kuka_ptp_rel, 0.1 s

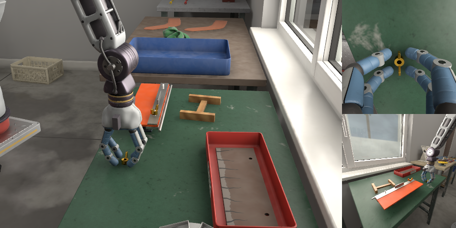R joints 81 29 129 0 22 -4, 368 -412 18, 0 0 -100, 21 -98 1, 22, tips 18 -19 146, 18 19 146, -18 19 147, -18 -19 147. Torso joints 350. Base. Camera -381 -846 532, 84 35 -42, 38 -92 0

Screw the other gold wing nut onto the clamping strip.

PTP_REL {A1 0.11, A2 0.12, A3 0.09, A4 0.01, A5 -0.21, A6 -0.12}
GRIP(15.6)
SET_thumb({thumb_x 0.0, thumb_y 3.0, thumb_z 0.0})
SET_index({index_x 0.0, index_y -3.0, index_z 0.0})
SET_middle({middle_x 0.0, middle_y -3.0, middle_z 0.0})
SET_ring({ring_x 0.0, ring_y 4.0, ring_z 0.0})
